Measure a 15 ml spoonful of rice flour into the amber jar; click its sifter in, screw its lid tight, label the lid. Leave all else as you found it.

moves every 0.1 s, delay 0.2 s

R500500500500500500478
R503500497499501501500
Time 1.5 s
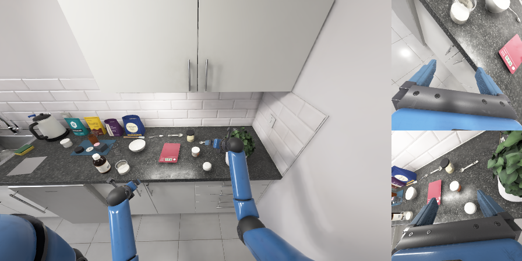C539 R528643393472567569594533507094e551643283 L406685345477579557574476563094e451658241 E507539

R508500493496503502460
R515501485493507503460
R523502478489510504460
R527502473486512505460
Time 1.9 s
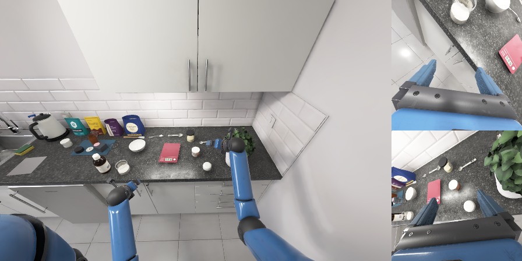C539 R531643391473569567594535502087e552644283 L406685345477579557574476563094e451658241 E507539

R528502471486513506469
R523502475489511505500
R516502482492508503500
R508501489495505502500
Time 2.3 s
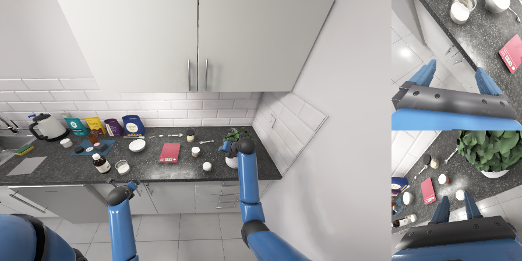C539 R542644379478579558589541478034e555645281 L406685345477579557574476563094e451658241 E507539

R503500496
R500500500499500500500
hold
R500499500
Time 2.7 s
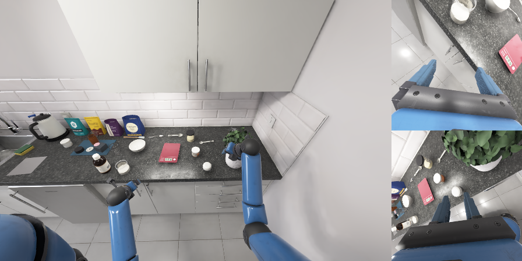C539 R545645375480581554586541470034e556645280 L406685345477579557574476563094e451658241 E507539

B501500502
B503500508
B507501515
B511502523
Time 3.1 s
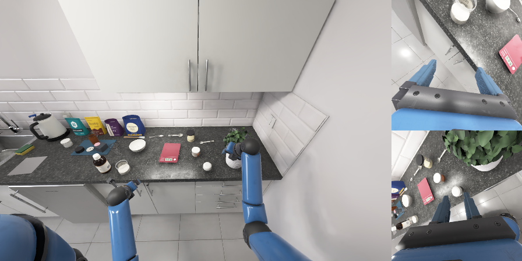C539 R545645376480582554586541470034e556645280 L406685345477579557574476563094e451658241 E507539

B514502531
L499501502 B517503538
B520504544
B523504551
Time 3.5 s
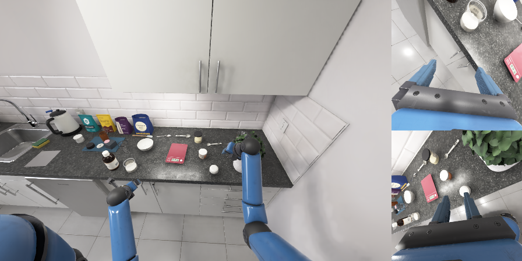C539 R545645376480582554586541470034e557645279 L406685345477579557574477563094e451658241 E507539

B525504557
B527505562
B530506566
B532506570
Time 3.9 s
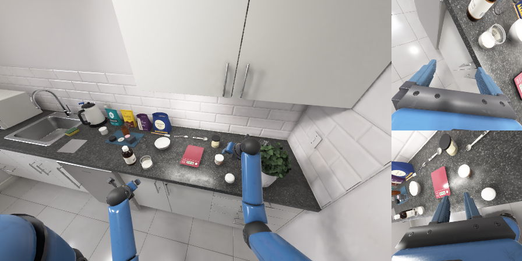C539 R545645376480582554586541470034e556645281 L406685345477579557574477563094e451658241 E507539

B533506574
B534507578
B535507580
B536507581
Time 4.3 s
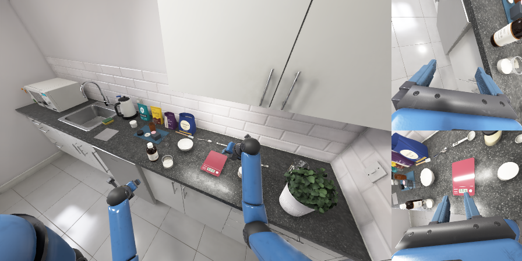C539 R545645375479582554586541470034e558645276 L405685345477579557574477563094e451658240 E507539

B536507581
B536508581
B535508580
B535507578
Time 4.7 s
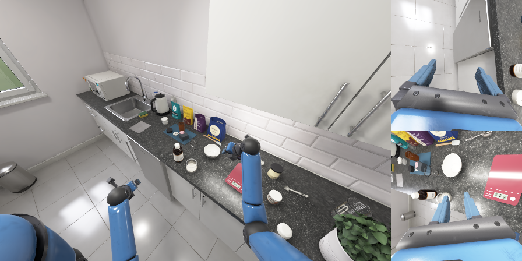C539 R545645375480582554586541470034e558645276 L405685345477579557574477563094e451658240 E507539

B534506576
B533506574
B531506570
B529506565
